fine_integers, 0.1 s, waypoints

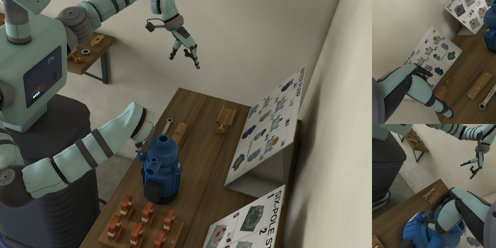R 485 -109 192, 0 0 -100, -18 98 0, 4, tips 15 26 90, 15 48 91, 6 37 54. L 485 235 267, 0 1 -100, -99 13 0, 60, tips 13 10 103, 12 -89 104, 5 -37 62. Base. Camera 791 -776 938, -20 72 -67, 94 33 8
48496,-10948,19246,2848,-31278,-51,363,1489,2640,9023,1542,4801,9102,572,3725,5419,48451,23484,26674,-20650,23597,110,6027,1258,1016,10336,1236,-8883,10383,523,-3659,6205,0,0,0

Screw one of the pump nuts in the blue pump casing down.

48660,-10946,17447,2833,-31141,-268,0,1492,3080,8925,1600,4413,8916,572,3727,5412,48507,23513,26742,-20652,23598,107,5989,1299,923,10345,1238,-8887,10407,525,-3700,6088,-19,26,2
